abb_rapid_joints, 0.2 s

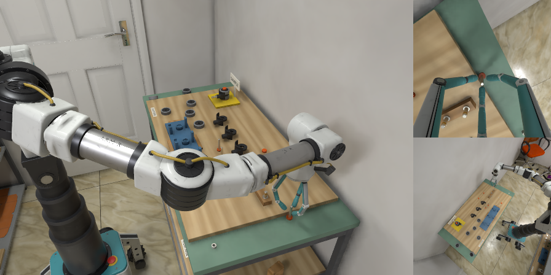R joints 71 49 -67 53 -106 87 -19, 653 -430 49, 0 0 -100, -93 -36 0, 24, tips 0 -18 200, 16 9 199, -16 9 199. Torso joints 335. Base. Camera 154 -885 782, 35 73 -59, 89 -45 -3
MoveAbsJ [71.3,48.6,-67.1,52.8,-105.5,86.6,-19.1], vmax, fine, tool0;
g_MoveTo 23.6;
Set_thumb [0.0,-18.3,199.8];
Set_index [15.8,8.9,199.4];
Set_middle [-15.8,8.9,199.4];
Set_torso [335.5];
Set_base [0.0,0.0,0.0];

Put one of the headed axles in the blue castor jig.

MoveAbsJ [70.3,48.3,-67.2,52.3,-105.6,85.3,-19.3], vmax, fine, tool0;
g_MoveTo 24.0;
Set_index [16.2,9.3,200.0];
Set_middle [-16.2,9.3,200.0];
